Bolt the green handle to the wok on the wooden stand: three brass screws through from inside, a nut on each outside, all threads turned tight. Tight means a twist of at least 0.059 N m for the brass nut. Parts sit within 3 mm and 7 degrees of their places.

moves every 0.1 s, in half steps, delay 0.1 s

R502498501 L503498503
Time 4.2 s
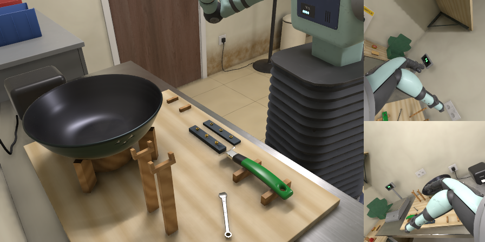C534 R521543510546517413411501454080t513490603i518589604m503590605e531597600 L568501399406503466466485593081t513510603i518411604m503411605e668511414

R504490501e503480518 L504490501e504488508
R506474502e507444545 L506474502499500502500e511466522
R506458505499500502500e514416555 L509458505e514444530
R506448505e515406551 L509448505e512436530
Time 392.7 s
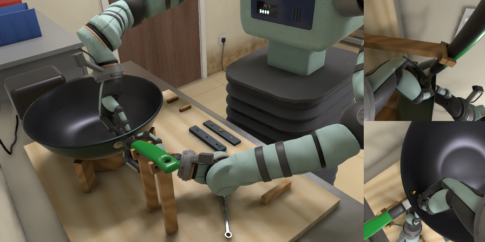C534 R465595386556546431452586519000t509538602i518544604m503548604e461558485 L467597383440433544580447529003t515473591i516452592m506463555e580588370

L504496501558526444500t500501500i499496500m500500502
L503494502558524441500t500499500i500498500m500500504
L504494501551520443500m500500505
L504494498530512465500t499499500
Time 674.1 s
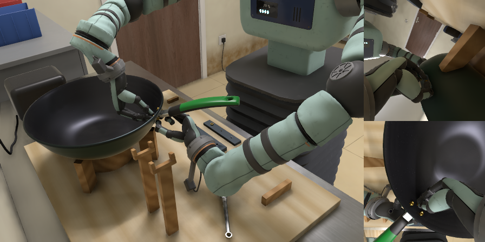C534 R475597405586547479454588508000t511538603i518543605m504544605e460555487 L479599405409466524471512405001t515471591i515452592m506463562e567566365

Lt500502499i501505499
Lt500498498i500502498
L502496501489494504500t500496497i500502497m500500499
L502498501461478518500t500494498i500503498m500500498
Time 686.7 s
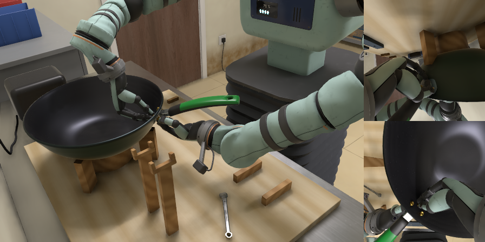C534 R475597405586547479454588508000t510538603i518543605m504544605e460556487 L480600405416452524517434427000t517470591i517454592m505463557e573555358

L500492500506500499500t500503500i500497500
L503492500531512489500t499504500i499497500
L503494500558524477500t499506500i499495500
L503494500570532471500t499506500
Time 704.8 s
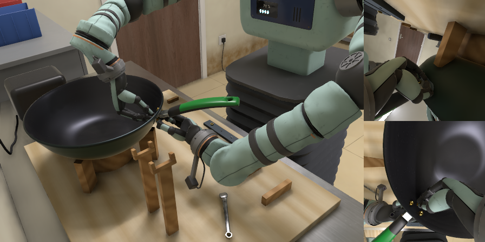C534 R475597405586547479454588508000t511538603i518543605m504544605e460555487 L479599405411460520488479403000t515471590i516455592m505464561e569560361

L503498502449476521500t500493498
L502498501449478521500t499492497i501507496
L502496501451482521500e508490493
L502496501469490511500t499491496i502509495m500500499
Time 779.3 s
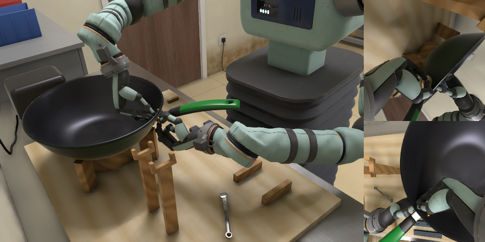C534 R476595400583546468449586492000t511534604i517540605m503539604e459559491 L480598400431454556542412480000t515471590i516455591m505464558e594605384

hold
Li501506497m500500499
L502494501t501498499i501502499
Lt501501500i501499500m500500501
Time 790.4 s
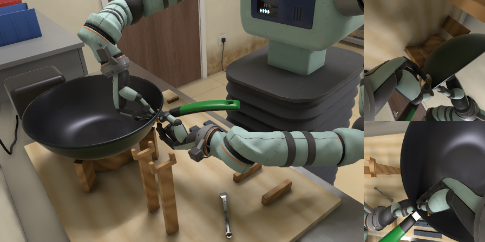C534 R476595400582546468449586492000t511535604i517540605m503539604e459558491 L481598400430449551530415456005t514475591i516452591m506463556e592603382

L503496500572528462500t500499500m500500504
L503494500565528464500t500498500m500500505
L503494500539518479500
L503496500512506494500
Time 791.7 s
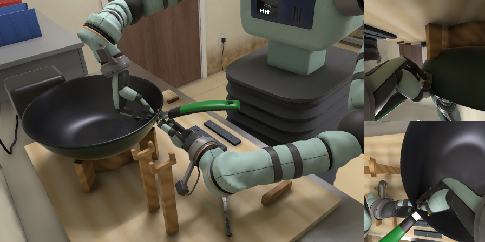C534 R476595400583546468449586492000t511535604i517540605m503539604e459559491 L480598400424446536492453412000t514472591i516454592m505464562e584599381

L502498501469486517500t501495498m500500498e511510506
L500498500443474532500i501503498m500500497
L501498498431472538500t500494498
L501498498429472537500i500504498m500500497
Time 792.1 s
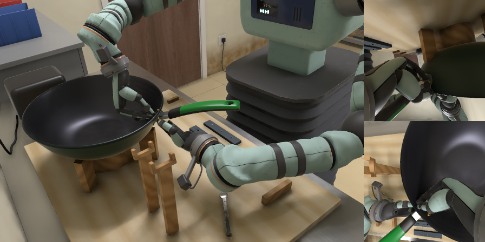C534 R476595400583546468449586492000t511535604i517540605m503539604e459559491 L480598400428446542512430430000t515472591i516454591m505464560e589602381

L500498500428474535500t500493497i500505498
L503498500430476532500t501492496m500500497
L502496501455484519500i501506497
Lt501491495i501507496m500500498
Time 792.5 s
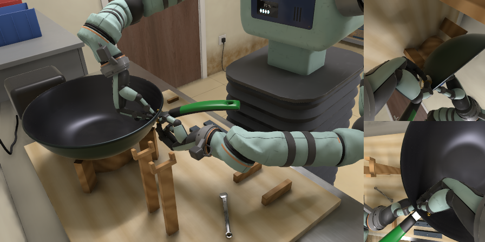C534 R476595400583546468449586492000t511535604i517540605m503539604e459559491 L480598400431453555539412473000t514471591i516455592m505464558e594604382

hold
Lt502489495i502508495m500499498
Lt501492496i501506496m500500499
L503496502t500497499i500502499
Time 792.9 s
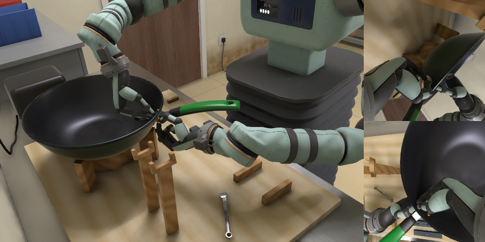C534 R476595400583546468449586492000t511535604i517540605m503539604e459559491 L480598400431455556542411481000t515471591i516454592m505463555e594604382

L502494501t500501500i498500500m500501501
Lt500502500i499498501m500500501
R508500499 L502496501506502499500t500503500i499497501
L503496502533512487500t500504500i499497500
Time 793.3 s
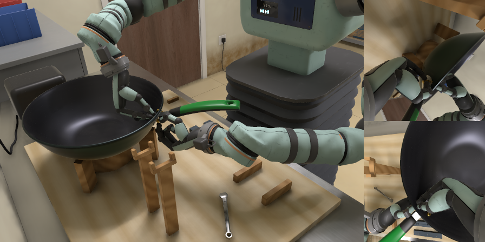C534 R476595400583546468449586492000t511535604i517540605m503539604e459559491 L480598400431454556542411480001t514472591i516454591m505464556e594604382

L503496502561522473500i499496500
L503496500571526466500t500501500i499496500m500500502e468490498
L503496500572526465500m500499503
L504496501572528462500i500498500m500500505
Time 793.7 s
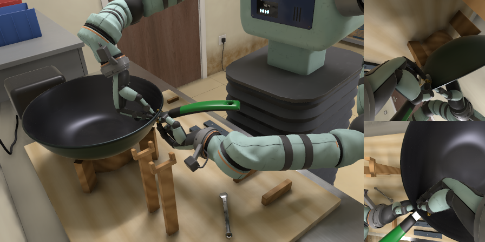C534 R476595400582546468449586492000t511535604i517540605m503539604e459559491 L480598400429447547522421443006t514475591i515450592m505463556e590602381

L504494501565528464500t500499500m500500505
L503494500539518479500m500500502
L503496500513506493500m500500502
L503496500503500500500
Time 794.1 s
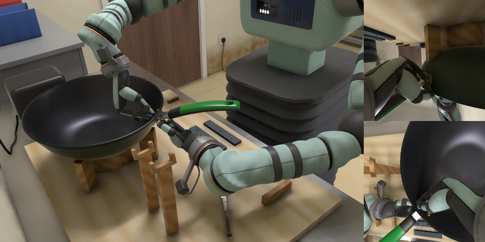C534 R476595400583546468449586492000t511535604i517540605m503539604e459559491 L480598400424446536493452413006t514474591i515447592m505463561e584600381

hold
Lt500498500i500503500
L504498501t500496500i500505500
Lt500496500
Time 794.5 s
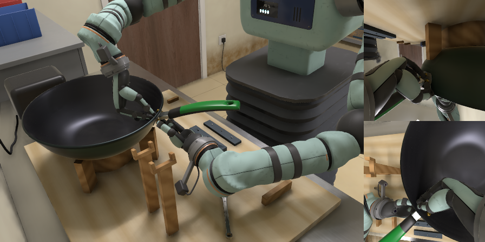C534 R476595400583546468449586492000t511535604i517540605m503539604e459559491 L480598400424446535493453412003t514472591i515450592m505463562e584600381

Lt500496500i500505500
Lt501502500i501505500
Li501505500
L503496502495498504500t500499498i500502498
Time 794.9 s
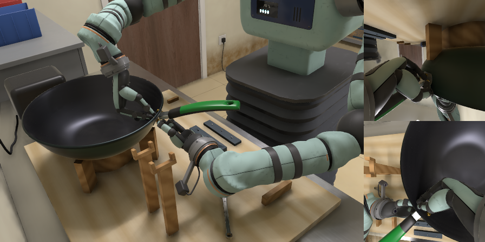C534 R476595400582546468449586492000t511535604i517540605m503539604e459559491 L480598400424446535493453412000t515472591i516454593m505463562e584600381

L502498501469488517500t500496498i500503497m500500498
L501498498443476532500
L503498500431472538500t501495498i501504498m500500497
L503498500428472535500t501494498i501505498m500500497
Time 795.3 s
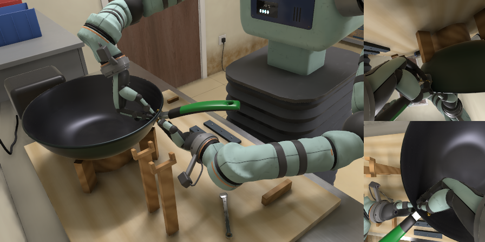C534 R476595400583546468449586492000t511535604i517540605m503539604e459559491 L480598400428445542512430430000t515471590i516454591m505463561e587601381

L501498498426472534500
L501498498430476532500t500493497i501506497m500500497
L503496500458486518500
L502496501488494506500t500492496i501507496m500500498
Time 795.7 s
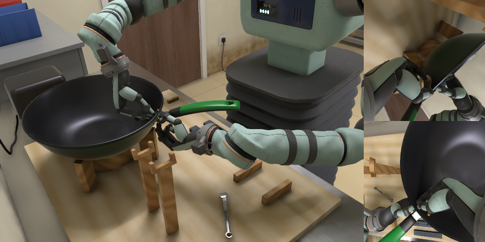C534 R476595400583546468449586492000t511535604i517540605m503539604e459559491 L480598400431454556541412478000t515471591i516454592m505463557e594603381

Lt501491496m500500498
L503496502500500500500t501492496m500500498
Lt501493497i501506497m500500498e495502506
Lt501492496m500499498
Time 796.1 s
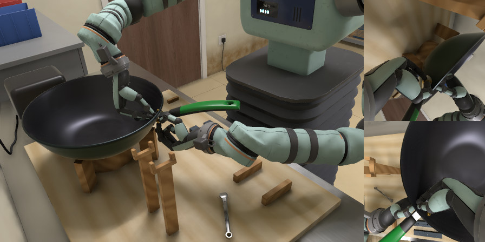C534 R476595400583546468449586492000t511535604i517540605m503539604e459559491 L480598400431455556542411481000t515471591i516454592m506463555e595604382

Lt501491496i502508496
Lt500493497i501506497
Lt500498499i500502499m500501500
L503494500t500501500i498499500m500501501
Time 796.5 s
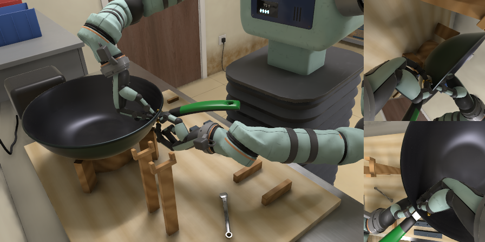C534 R476595400583546468449586492000t511535604i517540605m503539604e459559491 L480598400431455556542411480000t514471591i516455592m506462553e595604382

Lt501502500i500498500
L502496501506502499500t501503500i500497500
L503496502533512487500t500504500i499497500
L503496502561522473500i499496500
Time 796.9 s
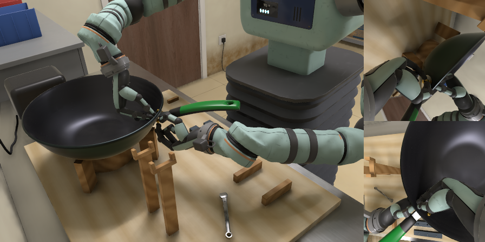C534 R476595400582546468449586492000t511535604i517540605m503539604e459559491 L480598400431452554537412469003t515473591i516452592m506463554e593603382

L503496500571526466500t500501500i499496500m500500504
L503496500572526465500m500500505
L504496501572528462500t500499500m500500505
L504494501565528464500m500500505
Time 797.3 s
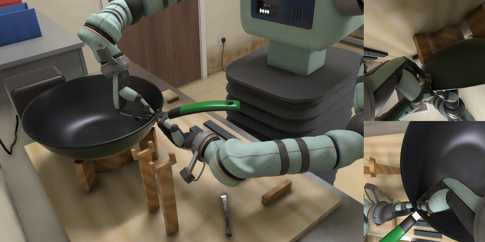C534 R476595400583546468449586492000t511535604i517540605m503539604e459559491 L480598400427445541509433426006t515474591i515448592m506463558e589601381

L504494498539518479500
L503496500512506494500
hold
hold
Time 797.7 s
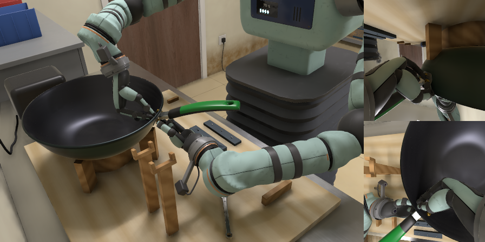C534 R476595400583546468449586492000t511535604i517540605m503539604e459559491 L480597400424446536492453412006t515474591i515448592m506464562e584599380

hold
hold
hold
L504498498
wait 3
L503496502t500495500i501505500
hold
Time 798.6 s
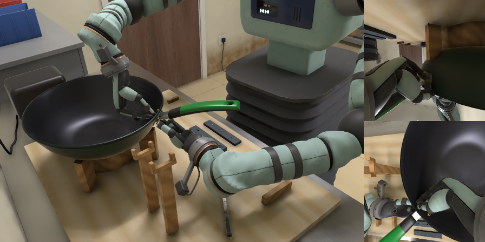C534 R476595400583546468449586492000t511535604i517540605m503539604e459559491 L480598399424446536492453412006t515474591i515448592m506464562e584599380

L503498502i501505500
Lt500497500i500505500
Lt500502500i500505500
L502496501496498502500t500500499i500501499
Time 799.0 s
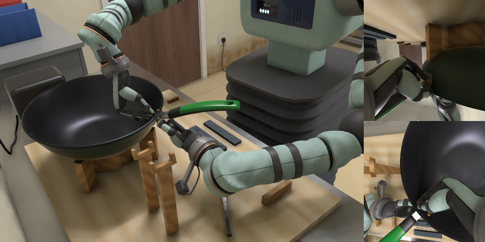C534 R476595400583546468449586492000t511535604i517540605m503539604e459559491 L480598400424446536493453412000t515470591i516453592m506464562e585599380

L502496501472488517500t501497497i501503497m500500499
L503496500444476533500m500500498
L503498500431472538500t500495498i500504499m500500497
L501498498426472537500t500494498i501504499e527516508
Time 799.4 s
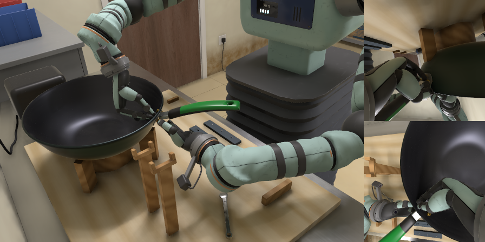C534 R476595400583546468449586492000t511535604i517540605m503539604e459559491 L480598400427445540507435425000t515471590i516454591m506463561e588600380

L501498498426472534500i501505498m500500497
L501498498431476531500t500493497i501506497
L503496500457486520500
Ri500498499m501501500 L502496501t501492496i501507496m500500498
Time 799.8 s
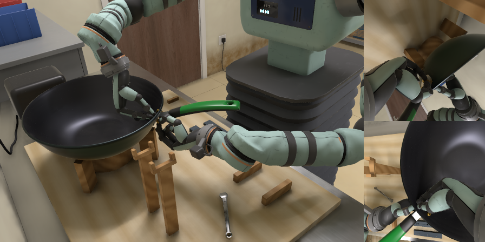C534 R476595400583546468449586492000t511535604i517540605m503539604e459559491 L480598400431453555539412474000t515471591i516454592m506463558e594603381

hold
Ri500496499m500499500 Lt501491496i501508496m500500498
Ri499498499m500500501
Lt501494497i501506497
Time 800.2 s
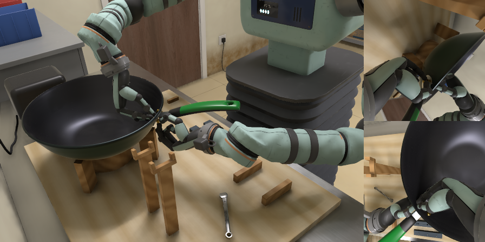C534 R476595400582546468449586492000t511535604i518540605m504540604e459559491 L481598400431454556542412480000t514470590i516454591m506463556e595604382

Ri499497499m500499500 L502494501t500499499i500501499
Ri500498499m501500500 Lt500501500i500499500m500500501
Lt500502500i500498500
Rt502504499i500499499m500501500 L502496501509502494500t500503500i500498500
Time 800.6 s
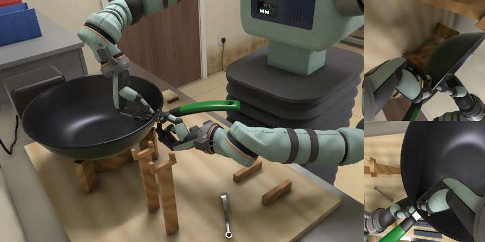C534 R476595400583546468449586492000t511535604i518540605m503539604e459559491 L481598400431454556542412480000t514470590i516454591m506463555e595604382

L502496501538512484500t500504500i499497500
Ri499500500 L504498501563522473500i499496500
L504498501574528466500t500501500i499496500m500500502
L504494501572528465500m500500504
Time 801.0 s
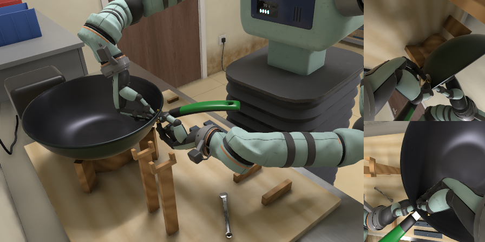C534 R476595400583546468449586492000t511535605i518540605m503540604e459559491 L480598400430448549529416454004t514474590i515451591m506463556e592602381

R507500500t502505499i500499500 L504494501571528463500i500498500m500500505
L503496500561526466500
Rt502506498i500496498m500498500 L503496500535516481500
Lm499500501
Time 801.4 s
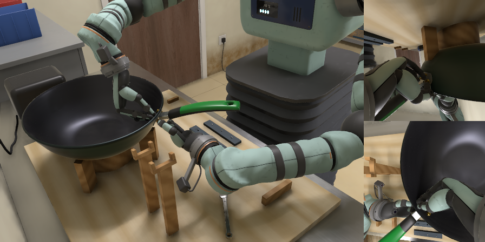C534 R476595400583546468449586492000t512535605i518541605m503540604e459559491 L480598399424446536495449414006t514474590i515448591m506464561e585599380

hold
L503496500
Ri499496499 Lt500496500i500504500m500500501
Li500505500
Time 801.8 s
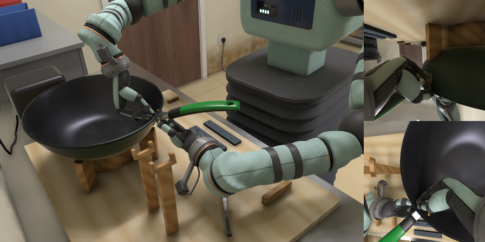C534 R476595400583546468449586492000t512535604i519540605m503539605e459559491 L480597399424446536492453412005t514473590i515448592m505464562e584599380

L503498502t500496500
Rt501507498 Lt501497500i501505500
Lt501502500i501505500
Li501505500
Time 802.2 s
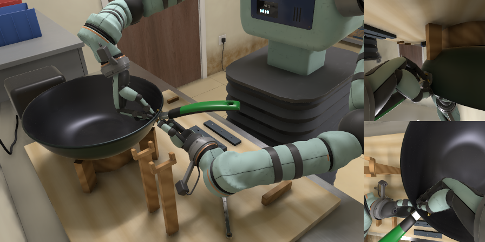C534 R476595400583546468449586492000t512535605i518540605m503539605e459559491 L481598400424446535492453412000t514470591i516453592m505464562e585599380

Lt500500499i500501499
Lt500495498i500502498m500500499
Lt500495498m500500498
Li500503499m500500497
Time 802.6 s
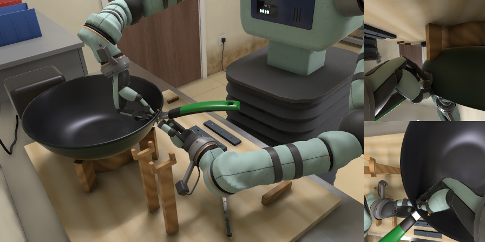C534 R476595400583546468449586492000t512535605i518540605m503539605e459559491 L480598400424446535492453412000t514471590i516454591m505464562e585599380

Lt501495498i501504498m500500497
Lt501494498i501505498m500500497
L503496500491496506500t501495498i501504498m500500497
L500498500464484520500
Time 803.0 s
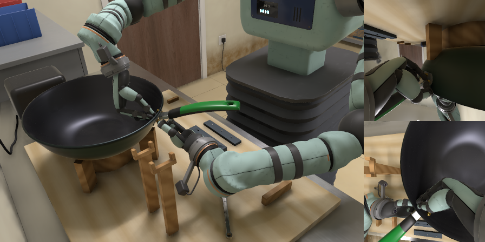C534 R476595400583546468449586492000t512535605i518540605m503539605e459559491 L481598400424446536493452412000t515471590i516455591m505463558e585599380

L500498500439474534500m500500497
L503498500429472537500e527514508
L500498500428472535500t501494497i501505497m500500498
L500498500428474535500t501493497i501506497m500500498
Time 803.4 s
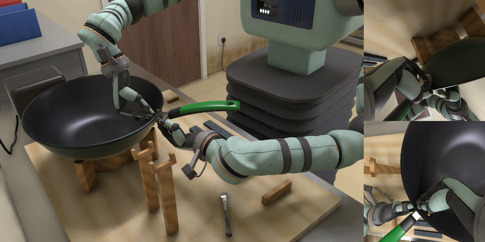C534 R476595400583546468449586492000t511535604i518540605m503539605e459559491 L481598400429447547522420444000t515471590i516455591m505463555e590601381

L501498498435478529500t501492496i501507496m500499498
L501496498463486515500t501491496i501508496
L502496501489496504500i501508495m500499499
Lt501491495
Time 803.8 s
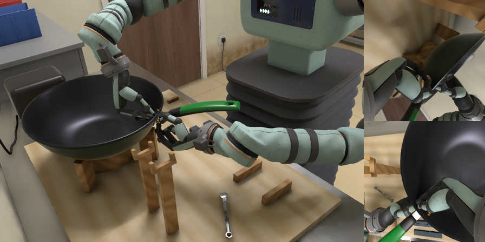C534 R476595400583546468449586492000t511536604i518540605m503539604e459559491 L480598400431455556542411481000t515471591i517455591m505462553e595603381

hold
Lt501494497i500505497
L503496500t500498499i500501499
Lt500501500i500499500
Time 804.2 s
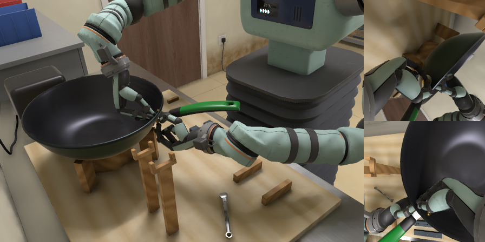C534 R476595400583546468449586492000t511536604i518540605m503539605e459559491 L480598400431455556542411480000t515471591i517455591m505462553e595603381

Lt500502500i500498500
L502496501510504497500t500503500i500497501
L503496502539512485500t500504500i499494501m500501503
L504496501565522471500t500502500m500500505
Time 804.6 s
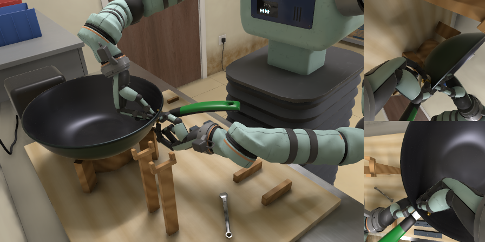C534 R476595400583546468449586492000t511536604i518540605m503539605e459559491 L480598400431452555539412473003t515473591i517453591m505462553e594603381

L504496501571526466500i498496500m500500505
L503496500572528465500m500500505
L503496500571530463500m500501504
L503494500561526466500m500501504
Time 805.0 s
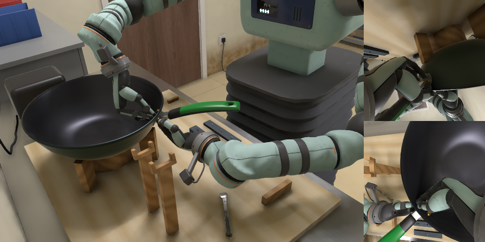C534 R476595400583546468449586492000t511536604i518540605m503539605e459559491 L480598399426445539502440420006t515474591i515448592m505463560e586599380

L503494500535514481500
hold
hold
L503498502t500499500i500501500
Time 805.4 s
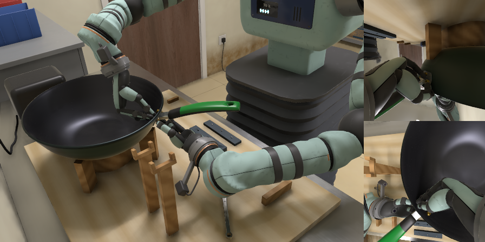C534 R476595400583546468449586492000t511536604i518540605m503539605e459559491 L480597399423446535492453412006t515474591i515448592m505464562e584599380

L504500505t500495499i500505500
hold
Lt500496500i501505500
Lt500502500i501505500
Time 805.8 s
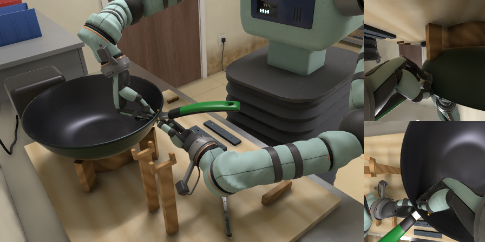C534 R476595400583546468449586492000t511536604i518540605m503539605e459559491 L480598400423446535493453412000t515471591i515452592m505464562e585599380

L503496500495498504500i501505500
L502498501469488517500t500500499i500501499
L502498501443476532500t500495498i500503498m500500499
L501498498431472538500t500493498i500503498m500500498e528516506
